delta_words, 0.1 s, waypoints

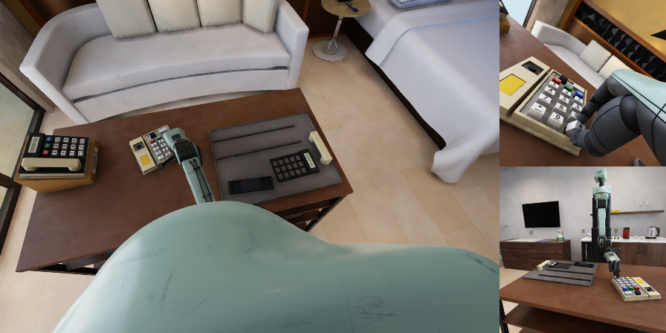R -333 793 542, -19 95 23, -46 -29 84, 2, tips 20 41 148, 22 70 150, 8 54 76, -13 52 67. Base. Head -20 60. Camera 1646, 0 87 49, 100 0 0

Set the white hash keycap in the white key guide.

R down 2 near 1 tipaway 0 close 2t502512496i501488496m500500500r500500500 B500500500 E501500
